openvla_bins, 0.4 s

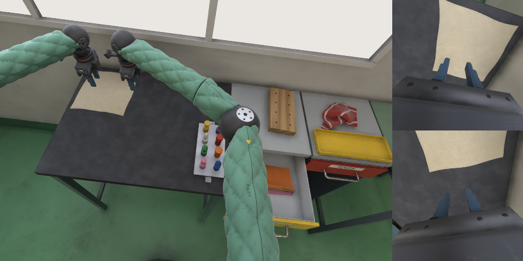R -271 -204 951, -7 51 86, 9 -86 51, 38. L -441 -220 949, -8 51 86, 8 -85 52, 38. Base. Camera 1709, 7 -51 -86

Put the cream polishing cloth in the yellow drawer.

127 128 128 128 128 128 88 127 128 129 128 128 128 88 149 182 128
